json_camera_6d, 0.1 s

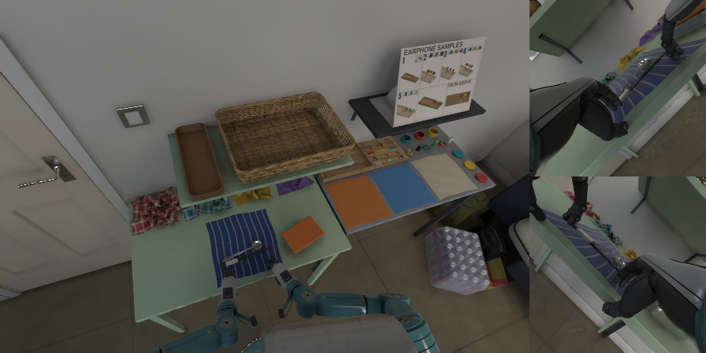R 37 387 1070, -23 26 94, -43 -89 14, 45, tips 15 17 124, 21 77 126, 4 78 125. L -131 415 1018, -10 24 97, 12 97 -23, 34, tips 12 -28 121, 21 -77 125, 4 -77 125. Base. Camera 1095, 6 -58 -81
{"right": {"position": [0.037, 0.387, 1.070], "rotation": [-0.874, 0.365, -0.321, -0.425, -0.893, 0.144], "gripper": 0.045, "thumb": [0.015, 0.017, 0.124], "index": [0.021, 0.077, 0.126], "middle": [0.004, 0.078, 0.125]}, "left": {"position": [-0.131, 0.415, 1.018], "rotation": [0.988, -0.091, 0.128, 0.118, 0.967, -0.226], "gripper": 0.034, "thumb": [0.012, -0.028, 0.121], "index": [0.021, -0.077, 0.125], "middle": [0.004, -0.077, 0.125]}, "base": [0.000, 0.000, 0.000]}

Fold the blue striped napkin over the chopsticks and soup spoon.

{"right": {"position": [0.038, 0.393, 1.073], "rotation": [-0.874, 0.365, -0.320, -0.403, -0.913, 0.059], "gripper": 0.041, "thumb": [0.015, 0.020, 0.124], "index": [0.021, 0.074, 0.126], "middle": [0.004, 0.077, 0.125]}, "left": {"position": [-0.133, 0.431, 1.033], "rotation": [0.986, -0.092, 0.140, 0.111, 0.985, -0.129], "gripper": 0.040, "thumb": [0.015, -0.021, 0.124], "index": [0.021, -0.074, 0.125], "middle": [0.004, -0.075, 0.125]}, "base": [0.000, 0.000, 0.000]}
